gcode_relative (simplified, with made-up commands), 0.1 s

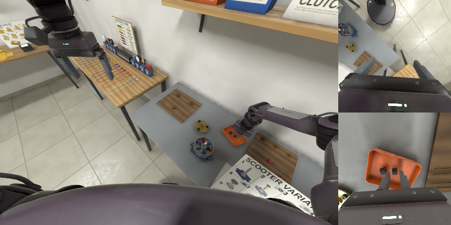R 509 -443 35, 0 0 -100, -65 -76 0, 26. L 450 279 530, 0 0 -100, 0 100 0, 110. Base. Camera 131 3 757, 61 3 -80, 6 -100 0

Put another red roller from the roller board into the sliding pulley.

T1 G91 G1 X-3.6 Y-2.8 Z7.8
